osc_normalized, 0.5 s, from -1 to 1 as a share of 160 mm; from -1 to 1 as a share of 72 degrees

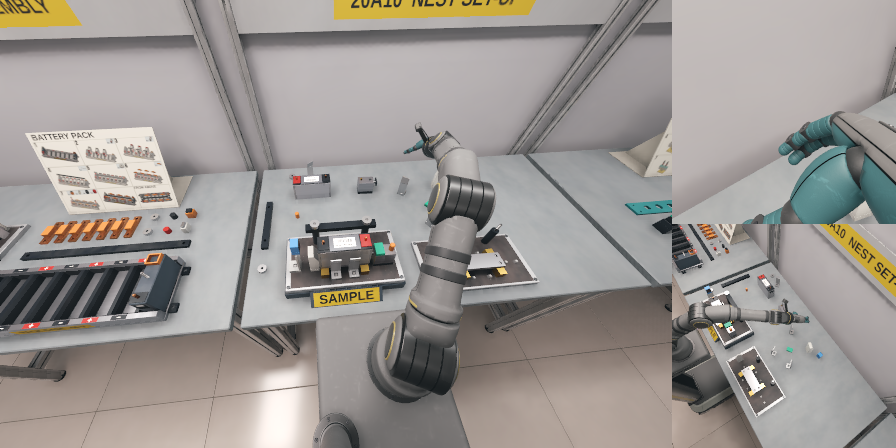R 709 -205 201, 58 43 -69, 56 -83 -4, 63, tips 13 2 104, 18 77 105, 4 77 105. Base. Head -6 53. Camera 14 151 691, 60 -6 -80, -10 -100 0

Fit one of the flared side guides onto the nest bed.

[-0.155, 0.085, -0.223, -0.264, 0.267, 0.153, -0.55, 0.000, 0.000, 0.000, 0.000, 0.000, 0.000, 0.000, 0.000, 0.000, 0.000, 0.000, 0.000, 0.000, 0.000]
